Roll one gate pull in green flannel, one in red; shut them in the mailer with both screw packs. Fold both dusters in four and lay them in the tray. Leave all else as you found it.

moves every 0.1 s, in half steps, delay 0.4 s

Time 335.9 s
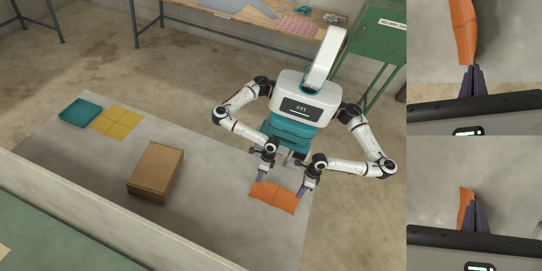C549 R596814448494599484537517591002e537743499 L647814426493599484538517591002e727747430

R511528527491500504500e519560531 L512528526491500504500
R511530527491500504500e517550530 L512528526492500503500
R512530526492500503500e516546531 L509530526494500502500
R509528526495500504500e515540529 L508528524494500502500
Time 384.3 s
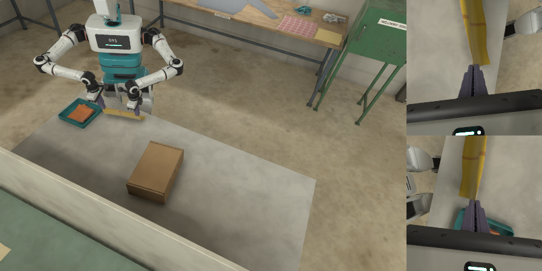C549 R357814570509598516480518404002e282746587 L413814559498598519520482596003e471743595

R494530469509500498500 L494528469509500498500
R493530470509500498500 L494530469508500497500
R493530470507500500500 L494530469506500498500
R494528472506500498500 L495530471506500498500
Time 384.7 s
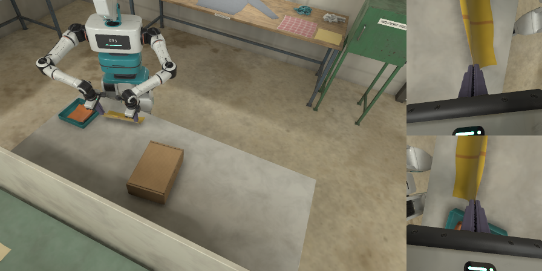C549 R356819564510597523481525405002e284748587 L412819553499597526519475595003e464745592

R495526476506500498500 L496528475505500496500
R496522481 L496522481503500498500
R498516487503500500500 L498514487
L500506493
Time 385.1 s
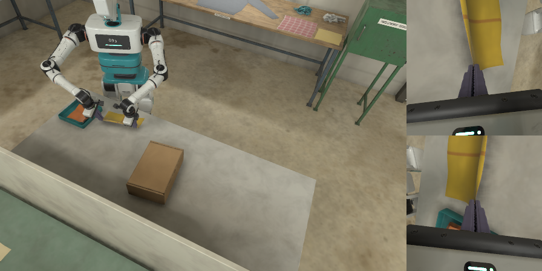C549 R355826558511595530481532407002e289751586 L411826546500595532519468593003e451748588

L500502497
hold
hold
R499500496500500500526 L500500497502500499526
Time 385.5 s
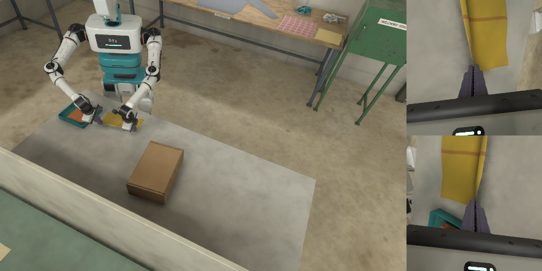C549 R354830554512594533481535408002e294754585 L410830543501594534519466592003e439750586

R500500493 L500500493
R497500490497500500500 L497500490498500501500
R496498488496500501500 L498498487496500501500
R496496485494500502500 L496496485493500500500
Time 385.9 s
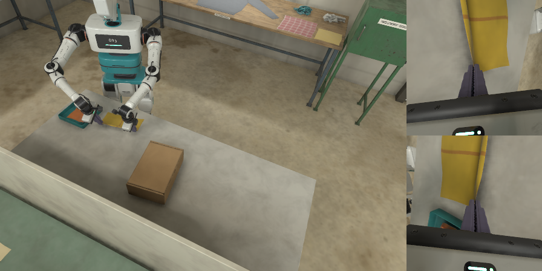C549 R354830554512594533481535408002e294754585 L410830543502594534519466592003e439750586

R498494484491500502500 L496492485493500500500
R499490488493500500500 L499490488494500502500
R498488494494500502500 L498488491492500503500
R499488496494500502500 L498488494494500502500
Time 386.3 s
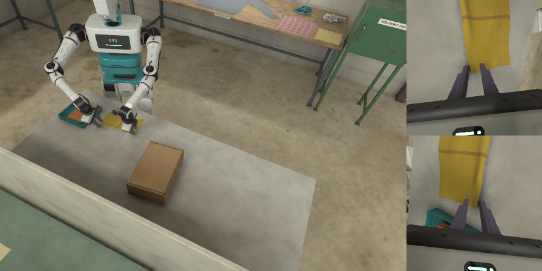C549 R353829551511595530481532407028e295753585 L410830540501595532519468593029e436749586

R499488496494500502500 L500488497496500501500
R499488496496500501500 L499490498496500501500
R499492498497500500500 L500492500
R500496500 L500496500498500501500
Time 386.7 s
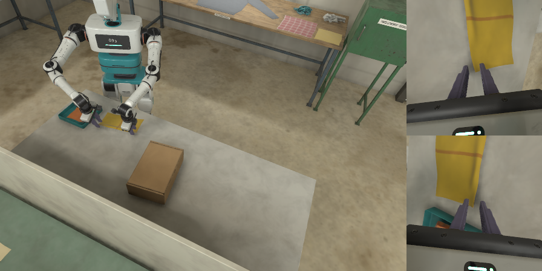C549 R353827550510596526481527406028e293751585 L409827538500596528519473594029e440748586

hold
hold
R500494500498506501514 L505494514497504500514
R498488501495512504500 L512488529493512500500
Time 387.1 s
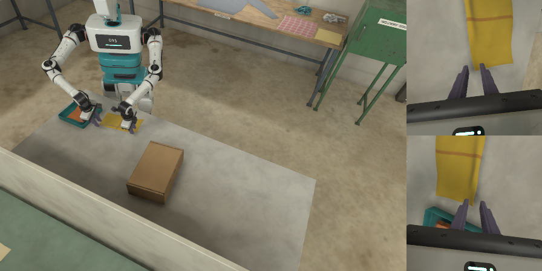C549 R353825549510597523481524405028e292750585 L409825538500597525520476595029e444747586

R497482500490518507500 L517482545490518503500
R496478498489522508500 L519478561488524504500
R495474496487528510500 L516474568485528504500
R496474498486530511500 L515474569485530504500
